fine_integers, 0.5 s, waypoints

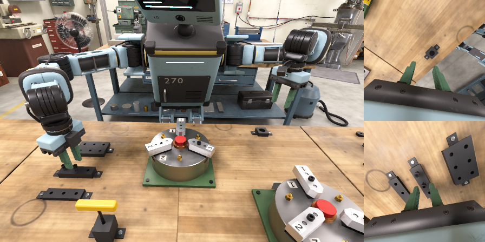R 583 -368 59, 0 -1 -100, -95 33 0, 26. L 410 345 171, 0 0 -100, -90 -44 0, 44. Base. Camera 1016 -58 480, -84 5 -54, 5 100 2
58345,-36819,5932,18205,-25532,33,2598,40998,34533,17083,-26655,16579,-36,4375,0,0,0

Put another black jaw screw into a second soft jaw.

58365,-36826,4409,18203,-25537,31,2598,40992,34498,17094,-26655,16579,-32,4375,-7,19,0
